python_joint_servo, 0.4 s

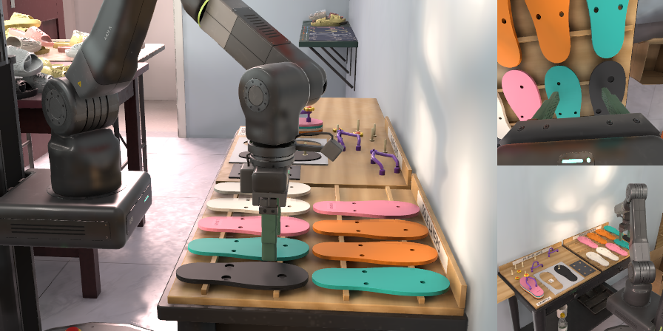R joints 37 47 73 0 60 -36, 476 -391 55, 0 1 -100, -1 -100 -1, 82. Torso joints 333. Base. Camera 531 -1320 459, -9 95 -30, 100 9 -1
arm.servo_j([0.641, 0.820, 1.276, 0.004, 1.049, -0.634])
arm.gripper.move(0.082)
torso.move(0.333)
base.move(0.000, 0.000, 0.000)

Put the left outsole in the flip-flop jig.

arm.servo_j([0.719, 0.894, 1.145, -0.001, 1.102, -0.709])
